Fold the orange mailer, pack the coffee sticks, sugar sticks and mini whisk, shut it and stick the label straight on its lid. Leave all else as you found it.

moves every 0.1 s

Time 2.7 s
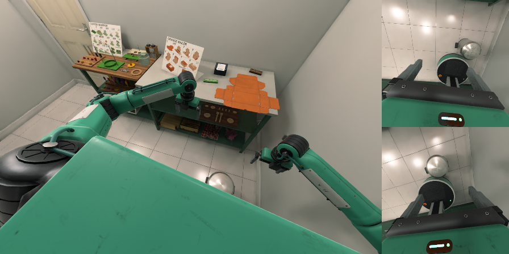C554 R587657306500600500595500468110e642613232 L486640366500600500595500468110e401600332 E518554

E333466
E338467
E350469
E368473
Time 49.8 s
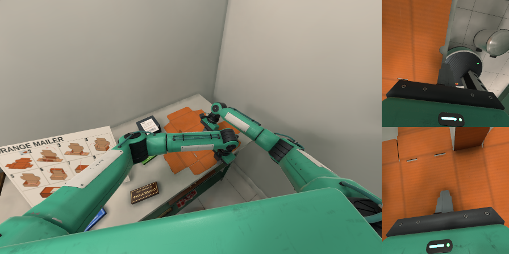C549 R520665373458586472444500583000e600616314 L541664327500600500556500417000e450602312 E491549

R497506500 L499499499
R493506500
R490506501
R490506501
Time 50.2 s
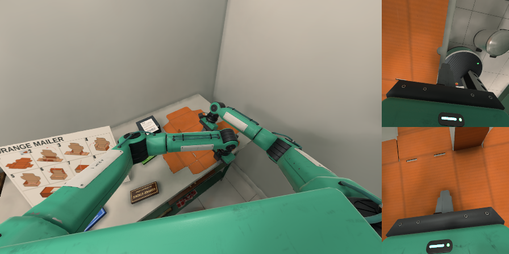C549 R518665374458586471444500583000e598616315 L541664327500600500556500417000e449602313 E491549

R492506499
hold
hold
hold
R498507497 L500507500e502500500
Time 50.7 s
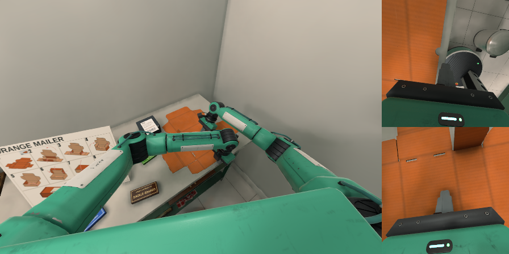C549 R518665374458586472444500583000e597616315 L541664327500600500556500417000e449602313 E491549

L500515501
R499507497 L499514503
L498508503
L497504503
